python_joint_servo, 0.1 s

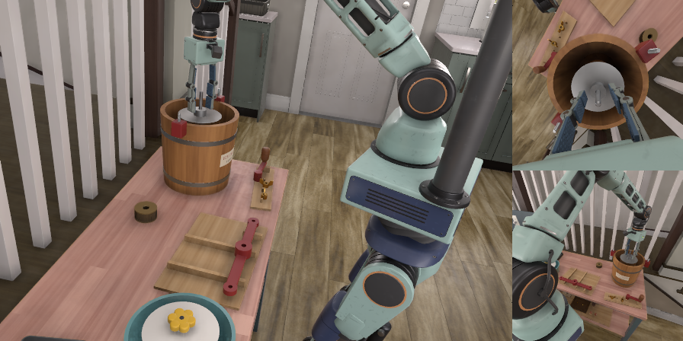R joints -18 47 -31 81 26 60 -5, 612 -17 250, 1 0 -100, 22 97 0, 52. Torso joints 438. Base. Camera -119 916 685, 43 -77 -47, -84 -54 11
arm.servo_j([-0.307, 0.812, -0.538, 1.407, 0.448, 1.039, -0.093])
arm.gripper.move(0.052)
torso.move(0.438)
base.move(0.000, 0.000, 0.000)

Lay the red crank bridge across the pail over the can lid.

arm.servo_j([-0.315, 0.765, -0.552, 1.383, 0.421, 1.106, -0.073])
